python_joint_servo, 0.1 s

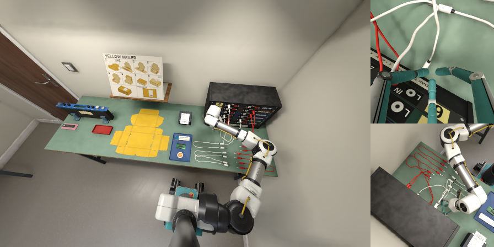R joints 82 34 -89 101 65 -100 -18, 640 -196 904, 16 -31 -94, 13 95 -29, 15, tips 0 -14 199, 12 7 199, -12 7 200. Torso joints 352. Base. Camera 77 5 1861, 50 8 -86, 16 -99 0
arm.servo_j([1.433, 0.600, -1.553, 1.768, 1.127, -1.750, -0.314])
arm.gripper.move(0.015)
arm.move_thumb(0.000, -0.014, 0.199)
arm.move_index(0.012, 0.007, 0.199)
arm.move_middle(-0.012, 0.007, 0.200)
torso.move(0.352)
base.move(0.000, 0.000, 0.000)

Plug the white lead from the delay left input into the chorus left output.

arm.servo_j([1.393, 0.609, -1.588, 1.727, 1.081, -1.679, -0.335])
arm.move_thumb(0.000, -0.014, 0.200)
arm.move_index(0.013, 0.007, 0.200)
arm.move_middle(-0.013, 0.007, 0.200)
